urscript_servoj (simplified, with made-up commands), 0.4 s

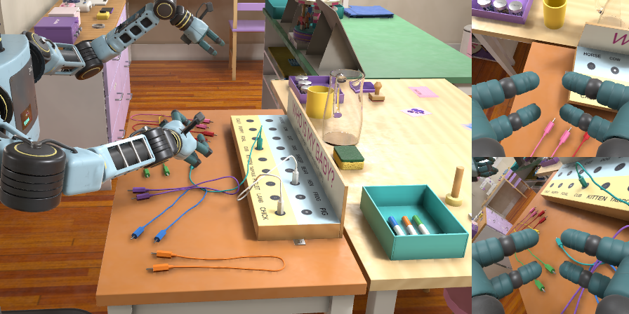R joints 91 60 -104 119 -39 7 -107, 492 -19 162, 39 88 -27, 61 -46 -64, 18, tips 19 -17 109, 19 17 108, -19 16 108, -19 -16 108. L joints 39 62 -6 98 51 -80 110, 592 480 238, 75 15 -64, 20 -98 0, 18, tips 19 17 109, 19 -17 109, -19 -17 109, -19 17 109. Torso joints 562. Base. Camera 461 -1283 696, 9 90 -42, 100 -9 2
right: servoj([1.5833, 1.0390, -1.8103, 2.0799, -0.6769, 0.1235, -1.8731])
right: rq_move(215)
right: set_thumb([0.019, -0.017, 0.109])
right: set_index([0.019, 0.017, 0.108])
right: set_middle([-0.019, 0.016, 0.108])
right: set_ring([-0.019, -0.016, 0.108])
left: servoj([0.6821, 1.0823, -0.1092, 1.7177, 0.8860, -1.3942, 1.9144])
left: rq_move(213)
left: set_thumb([0.019, 0.017, 0.109])
left: set_index([0.019, -0.017, 0.109])
left: set_middle([-0.019, -0.017, 0.109])
left: set_ring([-0.019, 0.017, 0.109])
set_torso([0.562])
set_base([0.000, 0.000, 0.0000])

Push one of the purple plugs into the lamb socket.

right: servoj([2.0947, 0.8812, -2.0857, 2.0655, -0.8056, 0.6069, -1.3653])
right: rq_move(212)
right: set_thumb([0.019, -0.018, 0.109])
right: set_index([0.019, 0.018, 0.109])
right: set_middle([-0.019, 0.018, 0.109])
right: set_ring([-0.019, -0.018, 0.109])
left: servoj([0.6842, 1.0823, -0.1102, 1.7172, 0.8864, -1.3958, 1.9146])
set_base([0.000, 0.000, -0.0006])
